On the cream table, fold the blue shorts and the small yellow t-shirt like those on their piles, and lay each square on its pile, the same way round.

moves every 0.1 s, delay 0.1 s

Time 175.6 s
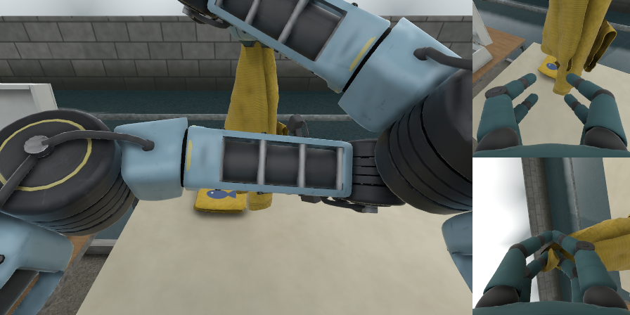C532 R515504378545527585488596477000t519497631i519506633m481508634r481494632e543521286 L517566343462553576589500545043t519529631i519470631m481470631r481530631e463530289 E500532

hold
hold
hold
hold
hold
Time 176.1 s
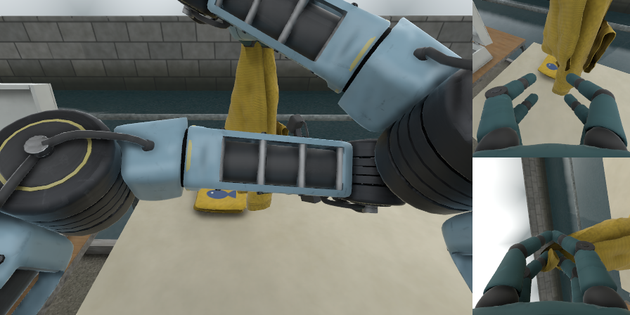C532 R515504378545527585488596477000t519497631i519506633m481508634r481494632e543521286 L517566343462553576589500545043t519529631i519470631m481470631r481530631e463530289 E500532

hold
hold
hold
hold
hold
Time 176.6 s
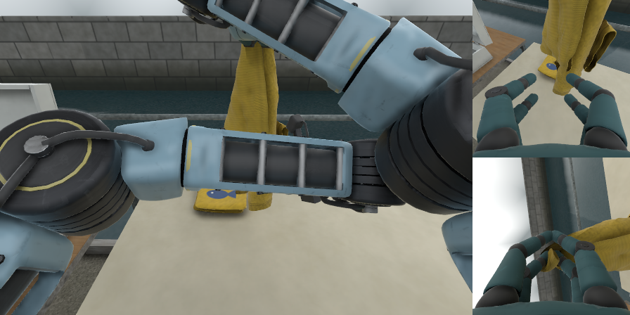C532 R515504378545527585488596477000t519497631i519506633m481508634r481494632e543521286 L517566343462553576589500545043t519529631i519470631m481470631r481530631e463530289 E500532

hold
hold
hold
hold
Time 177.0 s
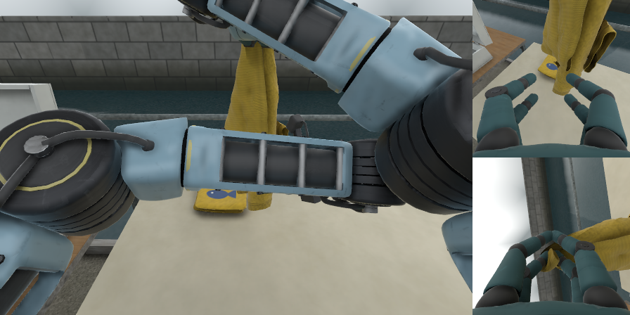C532 R515504378545527585488596477000t519497631i519506633m481508634r481494632e543521286 L517566343462553576589500545043t519529631i519470631m481470631r481530631e463530289 E500532

hold
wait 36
L501500502
L503501506501500500500
L505502511502500501500
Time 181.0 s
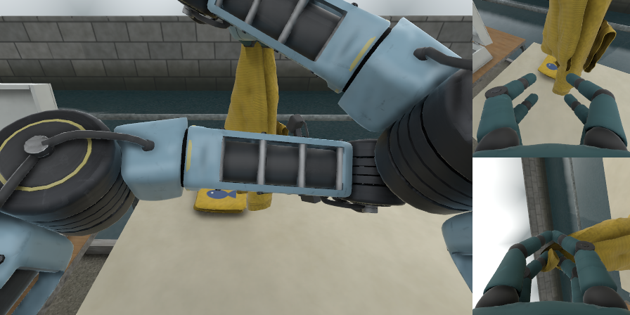C532 R515504378545527585488596477000t519497631i519506633m481508634r481494632e543521286 L517566343462553576589500545043t519529631i519470631m481470631r481530631e463530289 E500532

L507503515504500501500
L508503517504500502500
L508503517504500502500
L506503514503500502500
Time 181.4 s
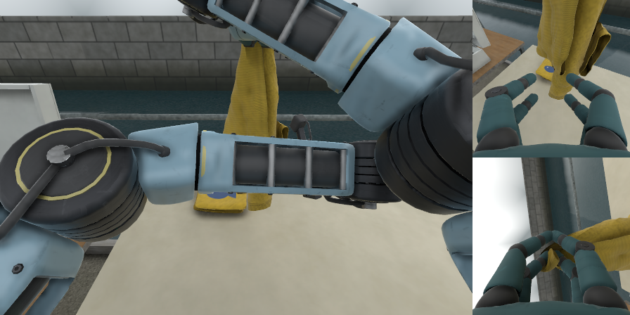C532 R515504378545527585488596477000t519497631i519506633m481508634r481494632e543521286 L519567348461550577589500545043t519529631i519470631m481470631r481530631e466532288 E500532

L505502511503500501500
hold
L501500502
hold
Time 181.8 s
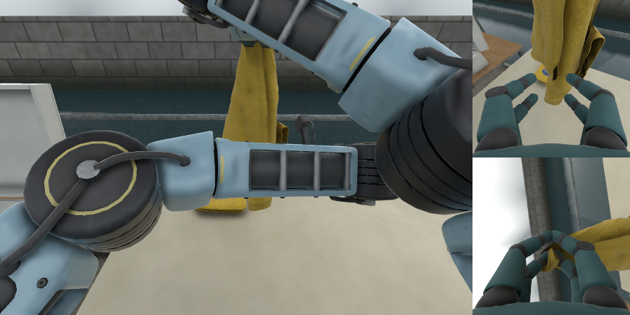C532 R515504378545527585488596477000t519497631i519506633m481508634r481494632e543521286 L521568352459547578589501546043t519529631i519470631m481470631r481530631e470535288 E500532

hold
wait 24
L498499502
L496499505
L493499510
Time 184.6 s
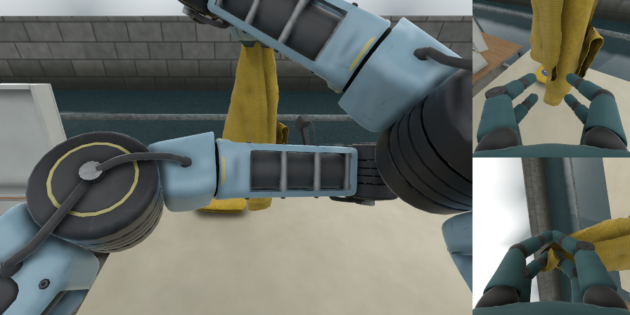C532 R515504378545527585488596477000t519497631i519506633m481508634r481494632e543521286 L521568353460547579589500545043t519529631i519470631m481470631r481530631e470535288 E500532

L491499513
L490499516
L490499517
L490499517
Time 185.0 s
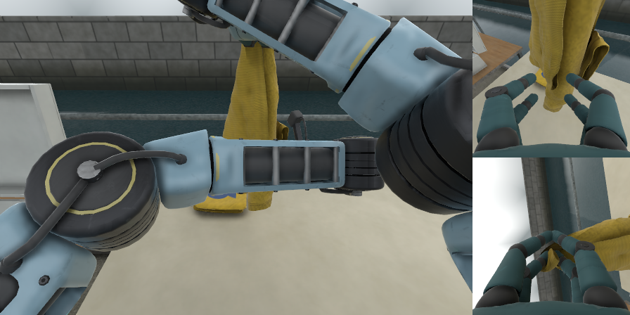C532 R515504378545527585488596477000t519497631i519506633m481508634r481494632e543521286 L518568358460547579589500546043t519529631i519470631m481470631r481530631e469535288 E500532

L491499516
L492499514
L494499510
L496499505
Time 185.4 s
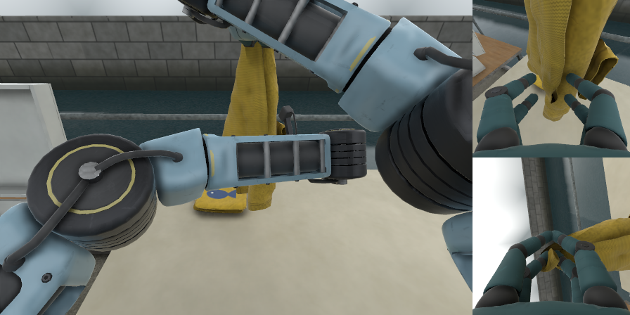C532 R515504378545527585488596477000t519497631i519506633m481508634r481494632e543521286 L516568364460547578589500546043t519529631i519470631m481470631r481530631e468536289 E500532

hold
hold
L499499499
hold
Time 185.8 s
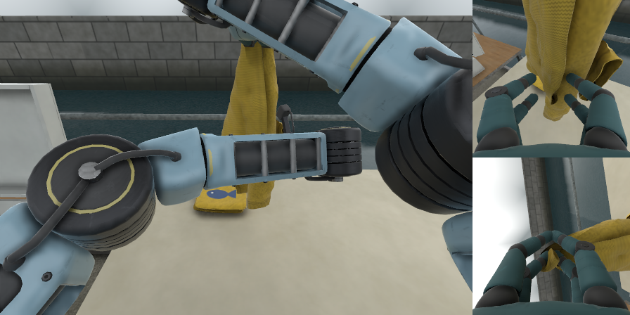C532 R515504378545526585488596477000t519497631i519506633m481508634r481494632e543521286 L515568365460547579589500545043t519529631i519470631m481470631r481530631e468536290 E500532

hold
hold
hold
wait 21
L499500499502500501500t500495500i500505500m500505500r500496500
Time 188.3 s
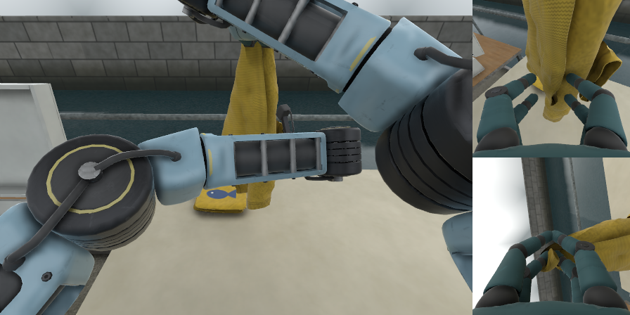C532 R515504378545527585488596477000t519497631i519506633m481508634r481494632e543521286 L515568365460547579589500545043t519529631i519470631m481470631r481530631e468536290 E500532

L498500500504500502500t500494500r500495500
L497501500506500503500i500505500m500505500
L497500501506500503500t500494500i500505500m500505500r500495500
L498500500506500503500t500494500i500505500m500505500r500495500
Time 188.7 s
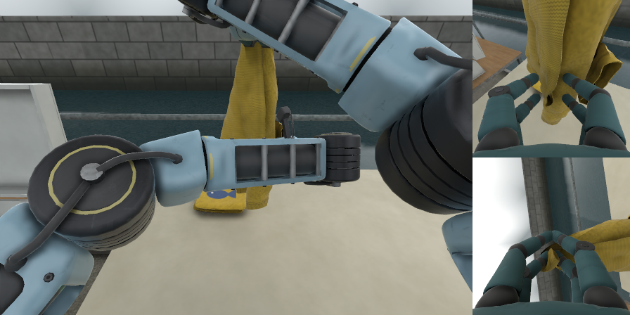C532 R515504378545527585488596477000t519497631i519506633m481508634r481494632e543521286 L514568365459542581589500545033t519524631i519474631m481475631r481525631e468537290 E500532

L498500500506500503500t500494500i500505500m500505500
Lt500494500i500505500m500505500r500496500
Lt500494500i500505500m500505500r500496500
Lt500494500i500505500m500505500r500496500
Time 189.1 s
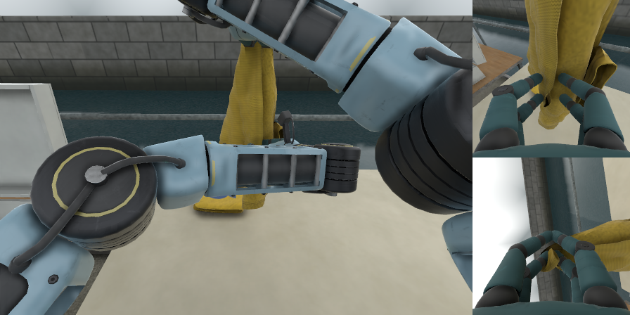C532 R515504378545527585488596477000t519497631i519506633m481508634r481494632e543521286 L514568366457536583589500545021t519517631i519480631m481480631r481521631e468537290 E500532

Lt500494500i500505500m500505500r500496500
Lt500494500i500505500m500505500r500496500
Lt500494500i500505500m500505500r500496500
Lt500494500i500505500m500505500r500496500
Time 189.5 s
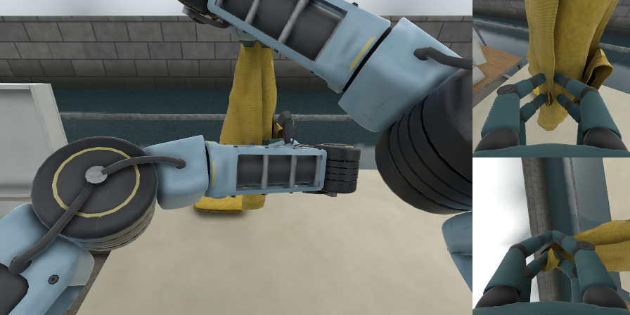C532 R515504378545527585488596477000t519497631i519506633m481508634r481494632e543521286 L514568366457536583589500546008t519510632i519485631m481486631r481516631e468537290 E500532

Lt500494499i500505500m500505500r500496500
Lt500494499i500505500m500505500r500496500
Lt500494499i500506499m500505500r500496500
Li500507499m500505500r500501500
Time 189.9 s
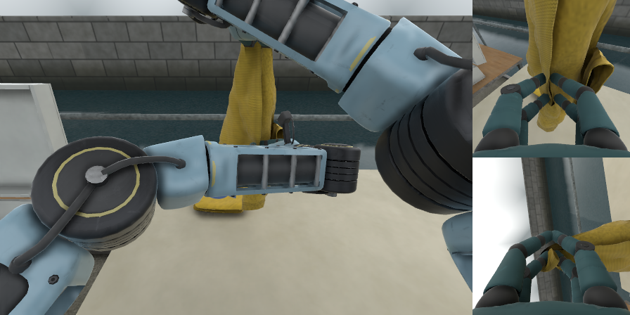C532 R515504378545527585488596477000t519497631i519506633m481508634r481494632e543521286 L514568366457536583589500546002t519505632i519488632m481491631r481512631e468537290 E500532

Lt500498499i500503499m500505500
Lm500506500
Lm500506499
Lt500492496i500511495m500507496r500492497
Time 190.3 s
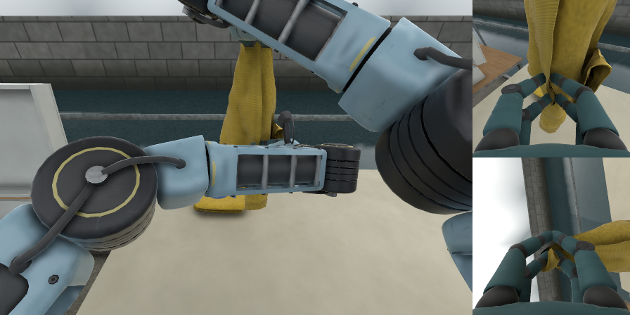C532 R515504378545527585488596477000t519497631i519506633m481508634r481494632e543521286 L514568366457536583589500546002t519505632i519488632m481496632r481514631e468537290 E500532

Lt500484492i500523489m500518489r500480491
Lt500477487i500533480m500527480r500469483
Lt500475485i500535478m500530478r500468481
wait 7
R501500497501498500500 L496498496499503501500
R502500497501495500500 L493496494497505503500
R505501495501491500500 L487493490495508505500
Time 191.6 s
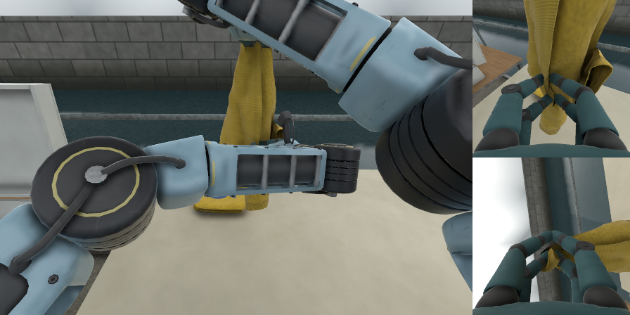C532 R515504378545526586488596477000t519497631i519506633m481508634r481494632e544520286 L514568366458536583589501545000t519504632i519488632m481496631r481512630e467537290 E500532

R506501494500488500500 L483491488493510506500
R508502493500486500500 L480489487492512507500
R507502493500486500500 L480488486491513508500
R507502493501486500500 L480488487491513508500
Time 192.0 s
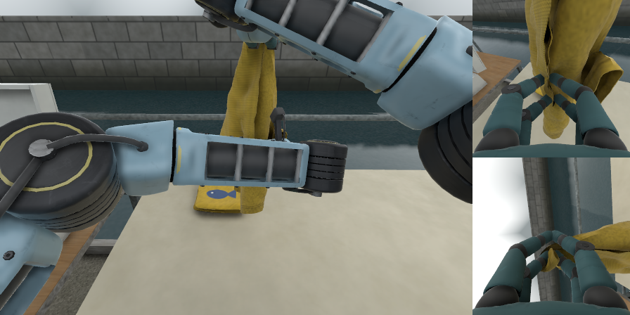C532 R516504376534526591491597476000t519497631i519506633m481508634r481494632e556520287 L509566363465539585593509534000t519504632i519488632m481496631r481512631e457531291 E500532

R507502493500486500500 L480488488491512508500
R508502492500485500500 L480487489491512508500
R508502493500485500500 L480486490491512508500
R508502493501485500500 L480486492491513508500
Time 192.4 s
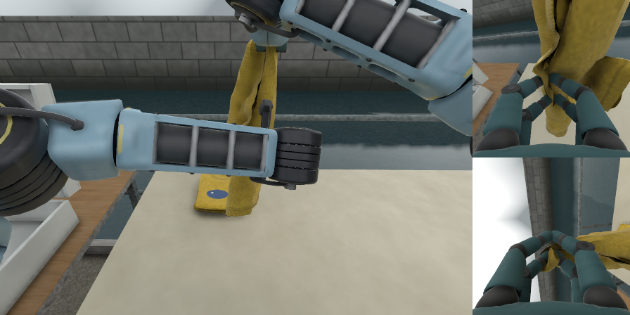C532 R518505375518525595495597476000t519497631i519506633m481508634r481494632e569521288 L503562359474545585596521518000t519504632i519488632m481496631r481512631e445525290 E500532

R508503493501485500500 L481486493491513508500
R508503492500486500500 L481486495491513509500
R508503492500487500500 L481485496492512509500
R508503492500487500500 L481484496493513510500
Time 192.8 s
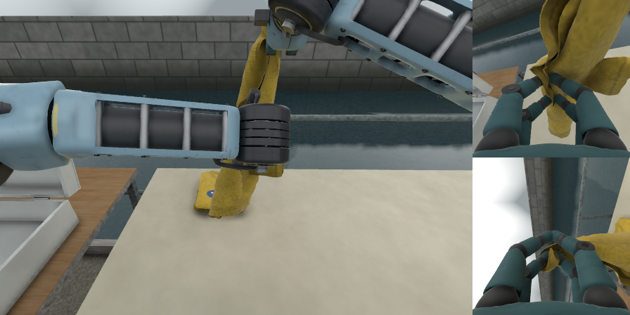C532 R521506373502524597499597476000t519497631i519506633m481508634r481494632e581525286 L497558357482552584595531501000t519504632i519488632m481497631r481512630e434522288 E500532

R508503492501487500500 L480483496494513510500
R507504491500487500500 L480482496494513510500
R507504491500488500500 L480482497494513510500
R508504491500488500500 L480481498494513510500
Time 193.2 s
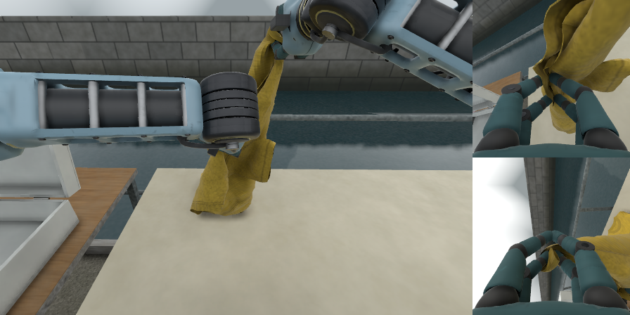C532 R523508370487523596503597477000t519497631i519506633m481508634r481494632e590529284 L490553356488557582590541484000t519504632i519489632m481497631r481512630e425520285 E500532

R508505491500488500500 L480481498495513510500
R508505491501488500500 L480481498495512510500
R508505491501488500500 L481481498495512510500
R508505492500488500500 L482480499494513510500
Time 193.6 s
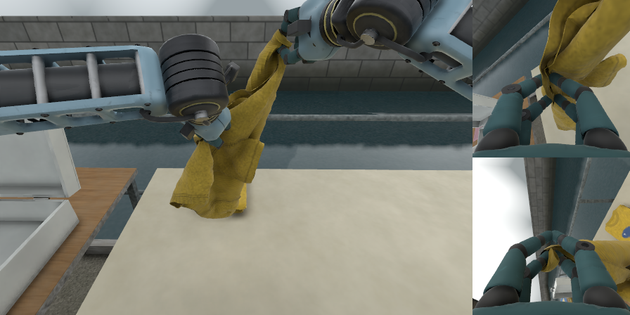C532 R526509368474523594506597478000t519497631i519506633m481508634r481494632e598533282 L484547355494561579580550468000t520504632i519489632m481497631r481512630e417519281 E500532

R507504492500487501500e517510490 L483480499494513510500
R507505493500487501500 L484481500494513511500
R507505493501487500500 L485481500494513511500
R508505493500488500500 L486482500495513511500
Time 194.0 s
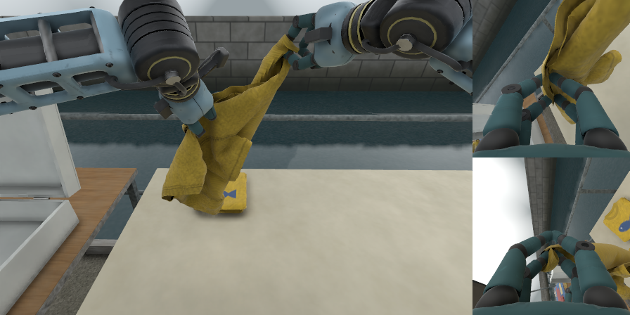C532 R528511365461523589509597479000t519497631i519506633m481508634r481494632e604537278 L478540355498566575568556453000t520504632i519489632m481497631r481512630e413519279 E500532

R508505494500488500500 L487482500495513511500
R507505494500488500500 L488483500496512511500
R507505495501487500500 L488483500496512511500
R507505495501487501500 L489484500497513511500
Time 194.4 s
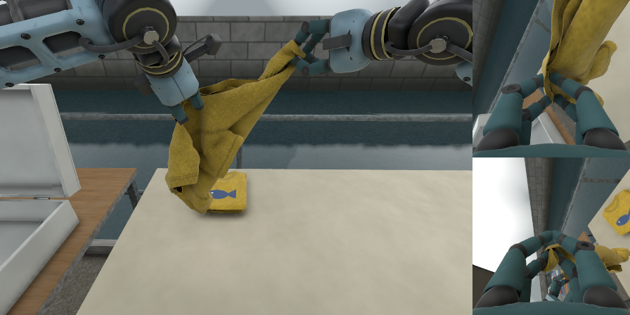C532 R530513364448523583512597481000t519497631i519506633m481508634r481494632e608541275 L474535356500570571552560440000t520504632i519489632m481497631r481512630e411518277 E500532

R507505495500487501500 L489484501497513512500
R506505495500488501500 L490485500496513512500
R506505495500488500500 L491485500496512512500
R506506496501488500500 L491485500496512511500
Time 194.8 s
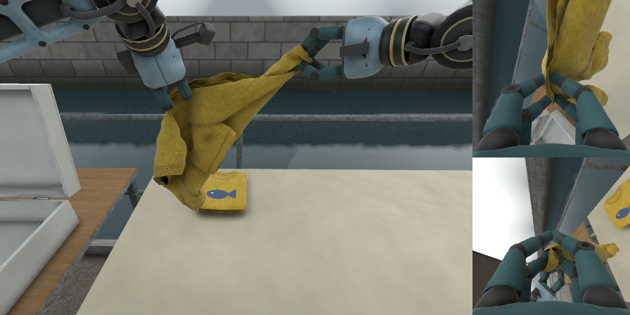C532 R533515362437522574514598483000t519497631i519506633m481508634r481494632e611545274 L470530356501574568534563431000t520504632i519489632m481497631r481512630e412517277 E500532

R506506496501487500500 L492485500497512511500
R506506496501487501500 L492485500497513511500
R506505496500488500500 L493485500497513511500
R505505497500490500500 L494487500497511510500
